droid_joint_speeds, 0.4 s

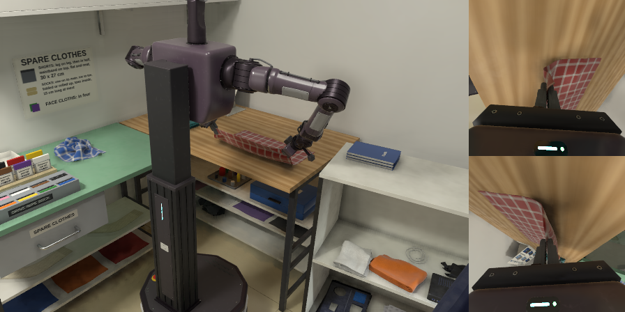R joints 77 74 -127 109 0 9 -157, 431 -197 893, 40 66 -64, -90 13 -42, 3. L joints 66 71 -106 118 -27 -28 24, 433 225 881, 43 -21 -88, 90 0 44, 2. Torso joints 821. Base. Camera -1031 -1011 1661, 72 55 -43, 61 -79 2

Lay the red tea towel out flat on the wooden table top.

[-0.37, 0.00, 0.02, 0.00, 0.28, -0.08, -0.16, 0.95, -0.13, 0.05, -0.32, 0.05, 0.55, -0.11, -0.32, 1.00, -0.002, 0.000, 0.000, 0.000]
